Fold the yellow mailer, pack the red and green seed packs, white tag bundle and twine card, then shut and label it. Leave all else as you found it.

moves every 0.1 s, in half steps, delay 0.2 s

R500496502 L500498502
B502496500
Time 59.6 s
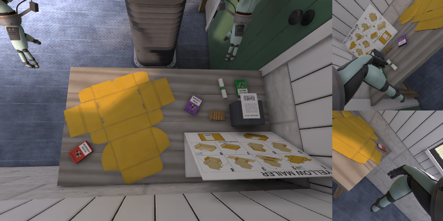C578 R386649334500600500503500400081t513490603i518589604m503590605e372628426 L577654351500600500497500600081t513510603i518411604m503411605e620637428

B507486499
B513473497
B519461496
L488494496 B522454496
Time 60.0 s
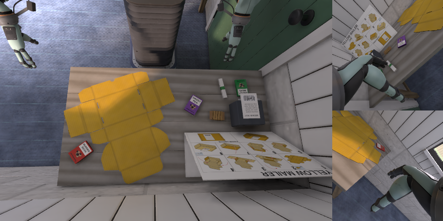C578 R381648331499600500503500400081t513490603i518589604m503590605e365627423 L572654348499600500497500600081t513510603i518411604m503411605e613637424

B523451496
B523452496
B520459496
B515469497
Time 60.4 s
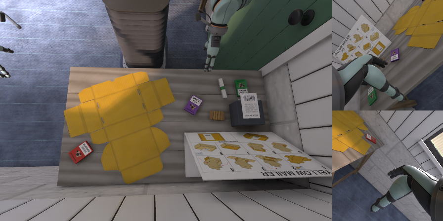C578 R356650321500600500501500400081t513490603i518589604m503590605e344627414 L547654335500600500499500600081t513510603i518411604m503411605e592637412

B509481498
hold
hold
hold
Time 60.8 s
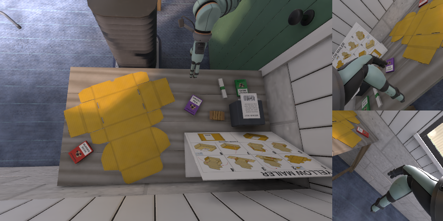C578 R346649318500600500501500400081t513490603i518589604m503590605e335627410 L538654331500600500499500600081t513510603i518411604m503411605e583637408

hold
hold
hold
R500498502
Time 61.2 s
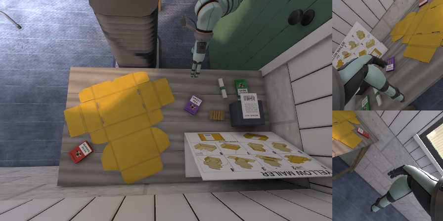C578 R347649318500600500501500400081t513490603i518589604m503590605e335627410 L538654331500600500499500600081t513510603i518411604m503411605e583637407

hold
hold
hold
R533506476502496500500 L487504489502498500500
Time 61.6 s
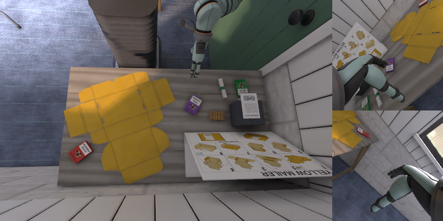C578 R347649318500600500501500400081t513490603i518589604m503590605e335628410 L538654331500600500499500600081t513510603i518411604m503411605e583637407

R565516452504492500500 L475512477504498500500
R575520443506492502500 L472516472506498500500
R577518443506492502500e536518424 L474514471506496502500
R577516445504492500500e544522425 L474512473504496502500
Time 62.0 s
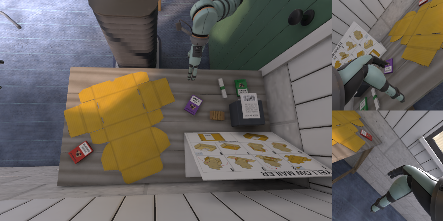C578 R360653308499600504506505400081t513490603i518589604m503590605e338628399 L533657326500600504497496600081t513510603i518411604m503411605e580638400

R577516447504490500500e546518427 L472512476504498502500
R577518447504490500500 L472512476504498500500
R577518445504492500500 L472512474504496500500
R577518445504492500500 L472514474504496502500
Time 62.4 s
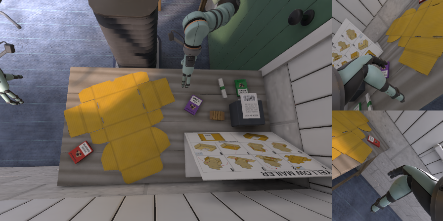C578 R375658297499600508512508401081t513490603i518589604m503590605e348632383 L528660320500600508495492600081t513510603i518411604m503411605e574641392

R577518445502492502500 L472514476504498502500
R577518447502492502500 L472512476504498502500
R577518447504490500500 L472512476504496500500
R577518445504490500500 L472512474504496500500
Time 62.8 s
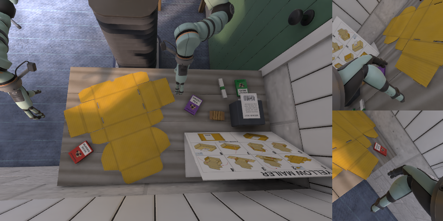C578 R392663284497599512518512402081t513490603i518589604m503590605e361633368 L521664314499599512493488599081t513510603i518411604m503411605e568642384

R577518445504492502500 L472514474504498502500
R577518445504492502500 L472514474504498502500
R571514450502492500500 L475512477504496500500
R544506471 L485504487
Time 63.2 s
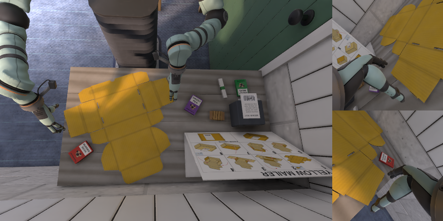C578 R409668272496598517525517405081t513490603i518589604m503590605e379629355 L515668308498599516491484598081t513510603i518411604m503411605e561643377

R514500495 L494498498500500500500
R500498504498500500500
hold
hold
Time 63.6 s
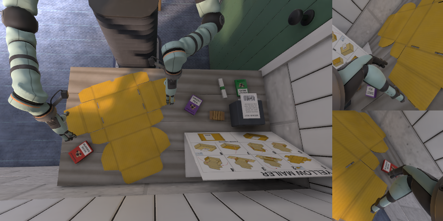C578 R414669268496598517527517405081t513490603i518589604m503590605e385627352 L513669306499598517489483598081t513510603i518411604m503411605e559643375

hold
R500496502 L500496502
R498494504 L500494502
R498494504
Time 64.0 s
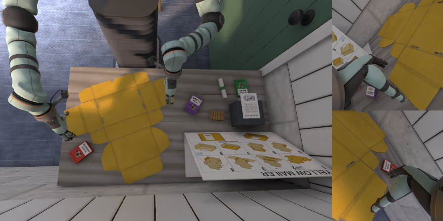C578 R414669268495598517527517405081t513490603i518589604m503590605e385627352 L513669306498598517489483598081t513510603i518411604m503411605e559643375

hold
hold
R502520496 L504520494
R506544492 L507544488
R504552496 L506552492
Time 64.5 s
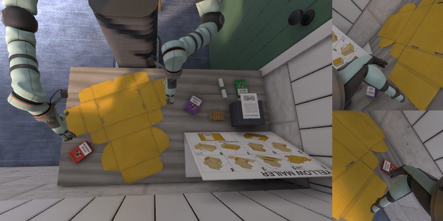C578 R414669268496599517527517405081t513490603i518589604m503590605e386627351 L513669306498599517489483598081t513510603i518411604m503411605e558644376

R500548504 L502548500500502500500
R498526526 L501528512500506500500
R493506549 L501508522498508500500
R491506559 L502506526500508500500
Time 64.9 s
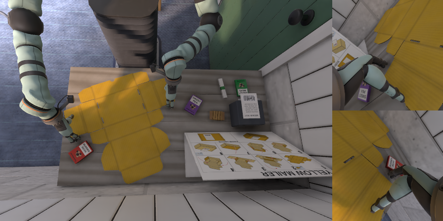C578 R415680267496599516527517405081t513490603i518589604m503591605e387630353 L514680304499598517491483598081t513510603i518411604m503410605e558646378

R491504559m500496501 L501504524504508502500m500506502
R491504559m500495501 L501504524504510502500m500508502
R491504559m501494502 L502504526504510500500m500509503
R489504559m501493502 L502504528504508500500m500510503
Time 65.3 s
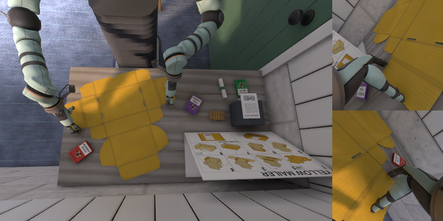C578 R413680279496599514527515405081t513490603i518590604m503593604e377638362 L515680309500599516497484599081t513510603i518411604m503404603e561646382

R489504559i500498501 L502504526504508500500m500511503
R491504559m500492502 L504504526506510500500m501512503
R491504559 L504504526506510502500m501512503
R491504559m500493502 L502504526506508502500m501512502
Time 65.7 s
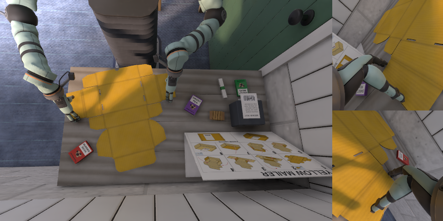C578 R412680291496599514527515405081t513490603i518590604m504592605e369643371 L515680313501599515504485599081t513510603i518411604m503406604e564646386

R491504559m500493502 L502506528506508500500m501511502
R491504559 L502506528504510500500m501511502
R491504559 L502506526504510500500
R491504559 L504504526506510500500
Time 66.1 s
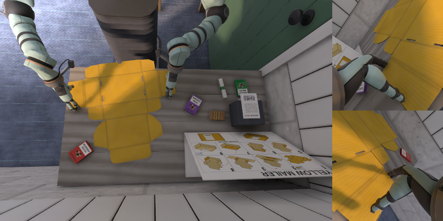C578 R410680305496599514527515405081t513490603i518589604m503590605e363646380 L516680319502599515512485598081t513510603i518410604m504411605e567646389

R491506559 L504504528506510500500m500507501
R491506559 L502506528506508500500
R492504561 L502506526506508500500m500506501
R492504561 L502506528504510500500m500505501
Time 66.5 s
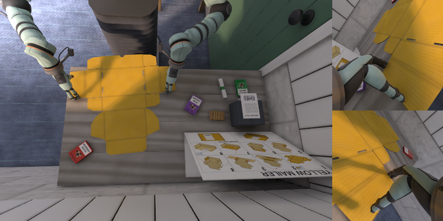C578 R408680315496599514527515405081t513490603i518589604m503590605e358647389 L516680323503599515518485597081t513510603i518410604m504413606e570646393

R491506555i501499500e486504537 L502506526504510500500m500504501
R494506540 L501504522
R497506524 L501504518m501503501
Rm501494501
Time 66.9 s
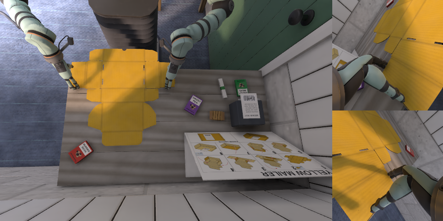C578 R407680327496599514527515405081t513489603i518588604m503590605e354648397 L517680328504599515524485596081t513511603i518410604m503413605e572645396

Rm501493501 Lm501503502
Ri499500500
Rm501492501 Li500501501
L500506504m501503501
R498504502 L500506500 B499500500
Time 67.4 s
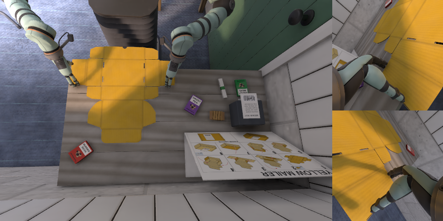C578 R407680328496599514527515405081t513489603i518589604m503590605e354648398 L517680329504599515524485596081t513511603i518411604m503412606e573645397

R500504496 L502506494i500499500m501502501 B496499500
R499504490 L501506490 B493499500
R499504486 L501506486m501500501 B491499501
R499504482i499499500m500494502 L501506482m501500501 B489499501
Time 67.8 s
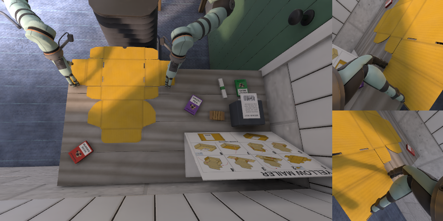C578 R407680328496599515527515405081t513489603i518589604m504589605e354647398 L517680329504599515524485596081t513511603i518412605m504413606e572645397

R501504478i499498500 L501506478m501500501 B487499501
R501504476i499497500 L501506476 B486499500
R501506476i499496501 L501506474m500499500 B486499500
R501506478i500496501 L501506474 B486499501
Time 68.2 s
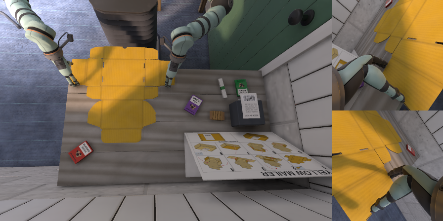C578 R407680328496599515527516405081t513489603i518588604m503589605e355647399 L517680329504599515524485596081t513511603i518411604m504412606e570644399

R501506478i500495502 L501506476504502500500 B487499501
R501506480i500494502 L501506480m500499501 B488499501
R499506484i500494502m500495502 L501506482 B490499501
R499506490i500494501 L501506488m501499501 B493499500
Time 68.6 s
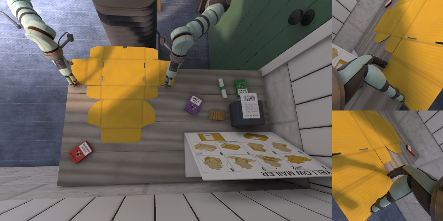C578 R407680328496599515527515405081t513489603i517585605m503589605e357647400 L517680329504599515524484596081t513511603i518410604m503411605e568644401

R500506494 L502506492 B495499500
Rm500495501
hold
Ri501499500
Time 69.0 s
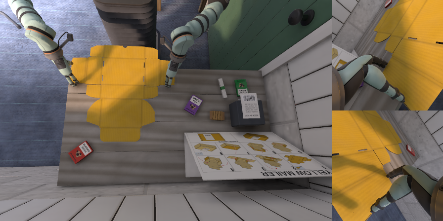C578 R407680328496599515527515405081t513489603i517579606m503589606e357646401 L517680330504599515524485596081t513511603i518410604m503410605e567643402

hold
Ri501499501
Ri500498501
Ri500499500m500496500
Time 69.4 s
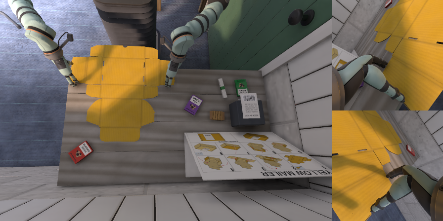C578 R407680328496599515527515405081t513489603i518579606m504589606e357646401 L517680329504599515524485596081t513511603i518411604m504411605e567643402

hold
Lm501498500
Ri500500501m500497501
R502494500500500500500 L500496500500500500500
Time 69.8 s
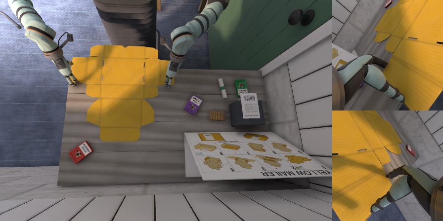C578 R407680328496599515527515405081t513489603i518579606m504588605e357646401 L517680329504599515524485596081t513511603i518411604m504411605e567643402

R518470503496500498500i500499500m500498501 L504478492500498508500
R540444508494500498500i500501499m500502500 L507458484505494518500m500499500
R567454516494500498500i500508498m500503499 L507460482507490526500m499501500
R585482523494502498500i500511498m500503499 L503472482506488532500
